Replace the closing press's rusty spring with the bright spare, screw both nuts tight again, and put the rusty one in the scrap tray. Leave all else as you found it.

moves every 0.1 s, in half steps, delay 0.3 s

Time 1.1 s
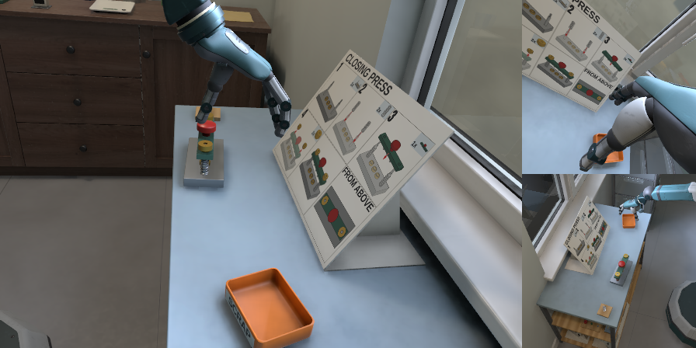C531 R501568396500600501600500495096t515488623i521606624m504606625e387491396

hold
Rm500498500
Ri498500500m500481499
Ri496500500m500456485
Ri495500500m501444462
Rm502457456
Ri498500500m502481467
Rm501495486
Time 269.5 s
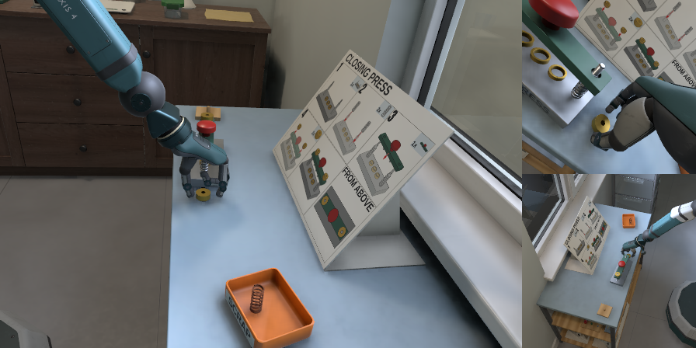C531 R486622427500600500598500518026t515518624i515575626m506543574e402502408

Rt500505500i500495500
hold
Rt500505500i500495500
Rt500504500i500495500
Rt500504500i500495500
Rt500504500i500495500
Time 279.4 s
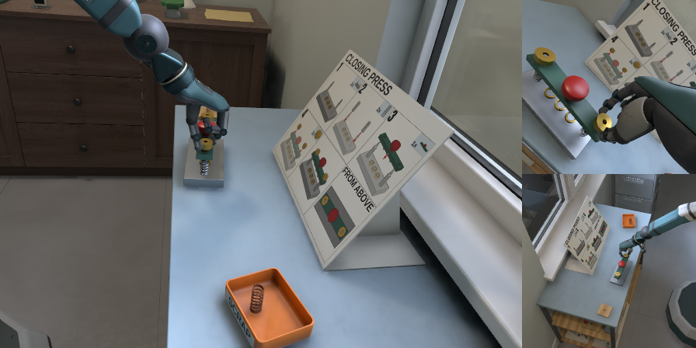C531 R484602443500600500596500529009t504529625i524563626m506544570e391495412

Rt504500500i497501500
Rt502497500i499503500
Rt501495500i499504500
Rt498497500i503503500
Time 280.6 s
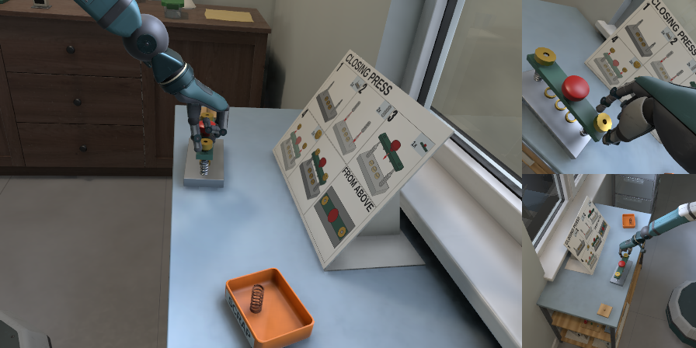C531 R484602443500600500596500529008t497530625i532562625m506544570e391495412

Rt510506499i494492497
Rt511506499i494492497
Rt512507498i493492496
Rt512508498i492492496
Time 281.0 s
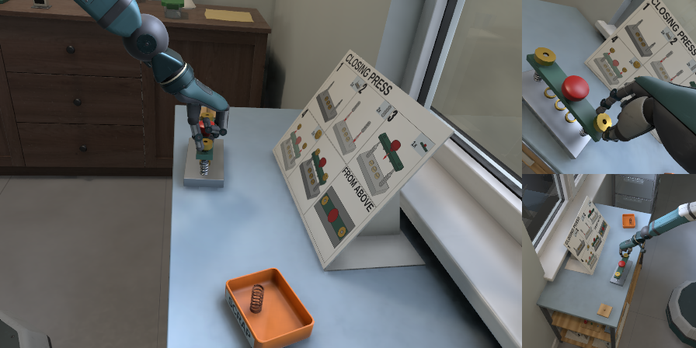C531 R484602443500600500596500528004t501532625i529559625m506544570e391495412

Rt513509497i493492496
Rt513510497i494491496
Ri495489497
Rt510512497i497489497
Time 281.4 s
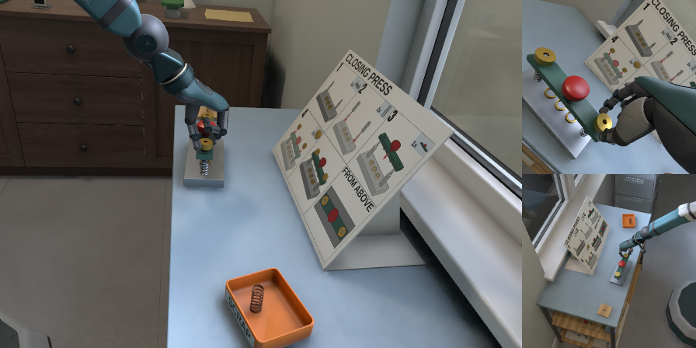C531 R484602443500600500596500529011t506528625i523563625m506544570e391495412

Rt503498500i497502500
Rt501496500i499505500
Rt499496500i501504500
R500500500t494498500i507502500
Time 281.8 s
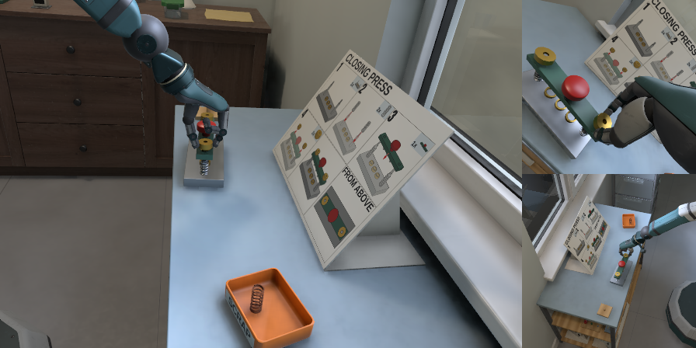C531 R484602443500600500596500529014t515526625i515565625m506544570e391495412

Rt487502500i513497500
Rt484507500i515493500
Rt488509500i511492500
Rt496510500i503491499
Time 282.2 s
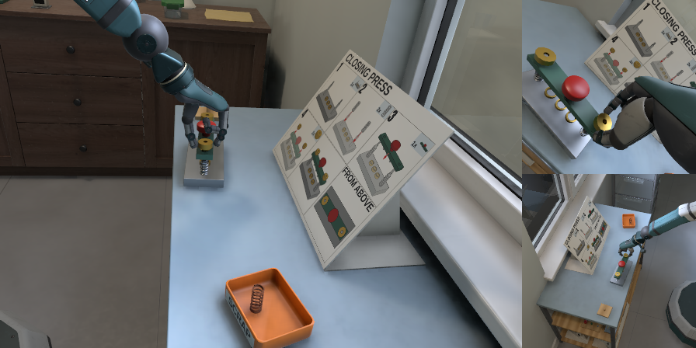C531 R484602443500600500596500529019t512522625i519569625m506544570e391495412

Rt505511500i496489498
Rt509512499i493488497
Rt511507500i494491498
Rt510507499i494492497
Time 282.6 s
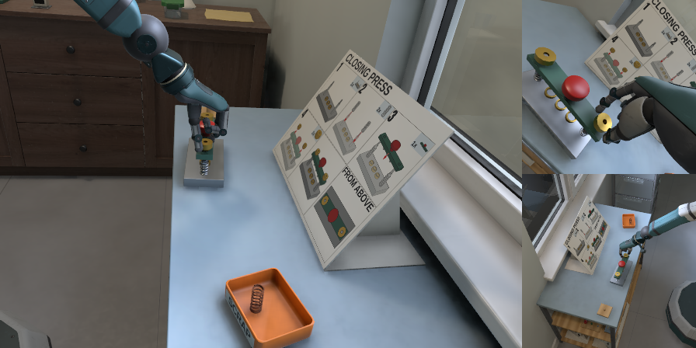C531 R484602443500600500596500529006t498531625i531560625m506544570e391495412

Rt511507499
Rt511507498i493492496
Rt512508498i493492496
Rt513509497i493492496
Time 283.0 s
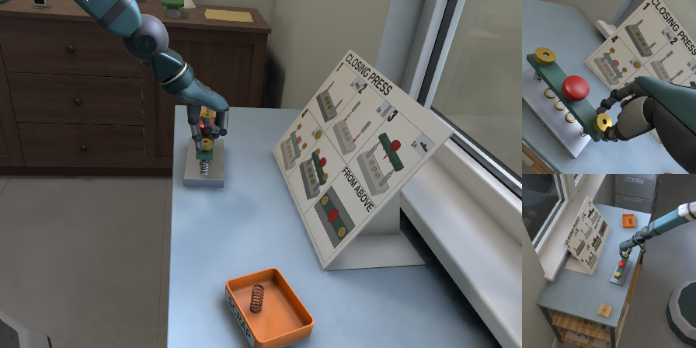C531 R484602443500600500596500529006t501531625i528560626m506544570e391495412

Rt513510497i494491496
Rt512511497i494490497
Rt510512497
Rt505499500i497501500
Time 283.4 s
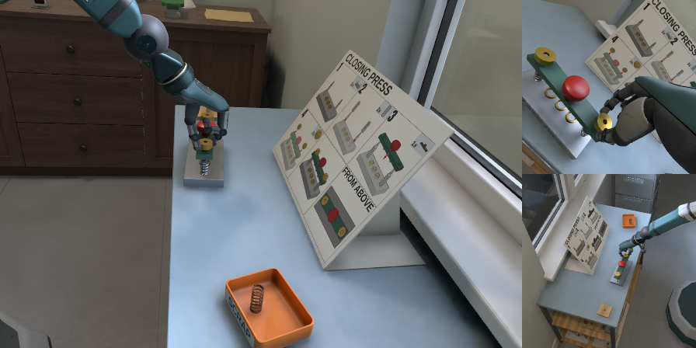C531 R484602443500600500596500529012t508527625i521564625m506544570e391495412

Rt502496500i499504500
Rt501496500i500504500
Rt496497500i504503500
Rt489501500i510499500
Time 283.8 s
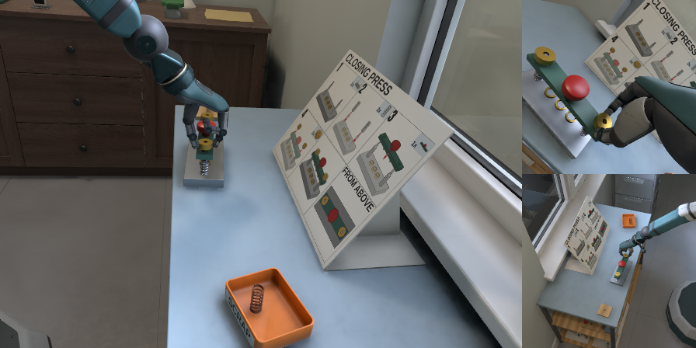C531 R484602443500600500596500529015t514525625i515566626m506544570e391495412

Rt485505500i515495500
Rt486508500i514492500
Rt493509499i507492499
Rt502511499i499490498
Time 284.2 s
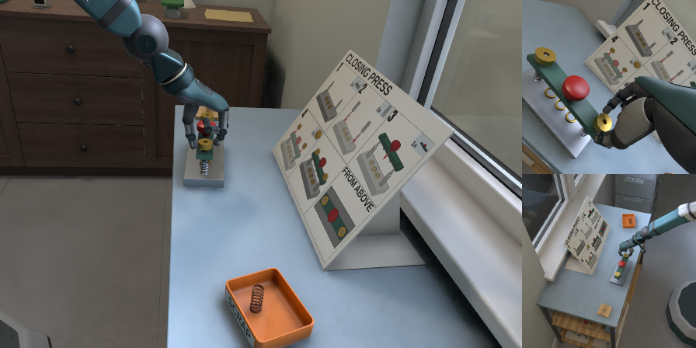C531 R484602443500600500596500529019t508522625i522569626m506544570e391495412

Rt508513499i493488497
Rt511508500
Ri494492498
Rt510506499
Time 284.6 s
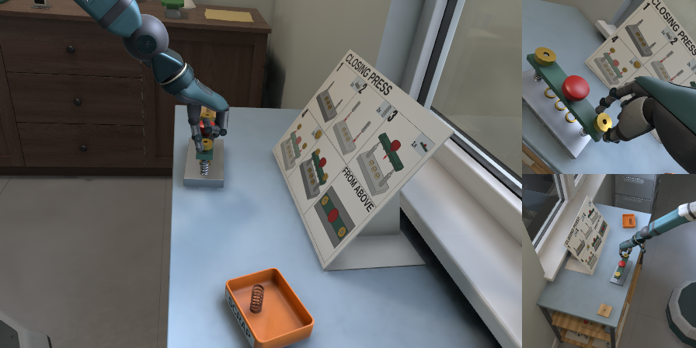C531 R484602443500600500596500529004t499533624i531559625m506544570e391495412

Rt511507499i494492497
Rt512507498i493492496
Rt512508498i492492496
Rt513509497i493492496
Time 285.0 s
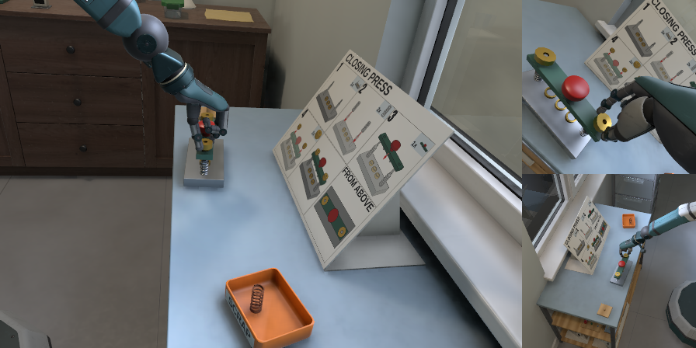C531 R484602443500600500596500529006t502531625i528560626m506544570e391495412

Rt512511497i494490496
Rt511512497i496490497
Rt506500500i496501500
Rt504498500i498503500
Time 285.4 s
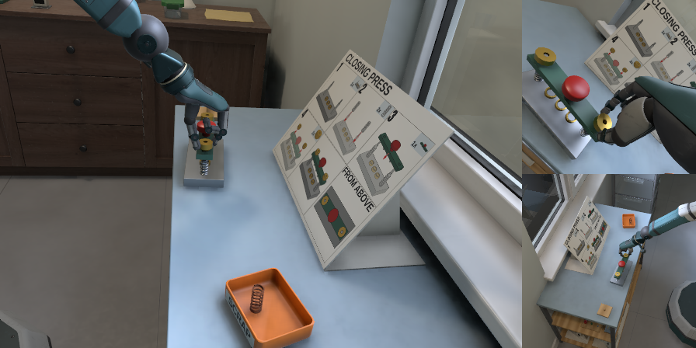C531 R484602443500600500596500529012t508527625i520564625m506544570e391495412

Rt502496500i499505500
Rt499497500i501503500
Rt492499500i507501500
Rt486503500i513496500
